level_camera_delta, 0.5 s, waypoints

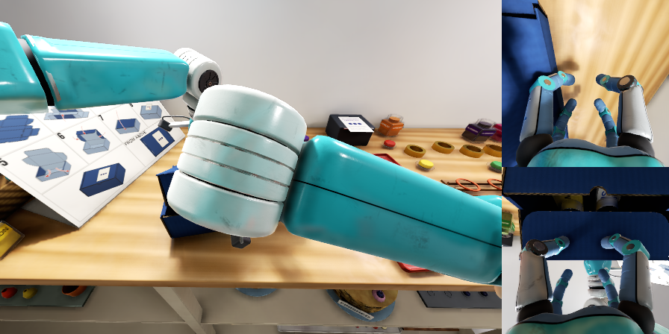R -39 202 253, -15 62 77, -78 -55 30, 65, tips 0 -39 123, 38 0 122, 0 39 123, -39 0 123. L -106 282 408, -5 96 26, -82 -19 55, 45, tips 0 29 123, 29 0 123, 0 -29 123, -29 0 123. Base. Head -8 39. Camera 359, 0 63 78, 100 0 0

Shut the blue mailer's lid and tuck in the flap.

R502531496521501504501t500500500i501500501m500500500r500500500 L501501499499500500503t500500500i502500500m500497500r500500500
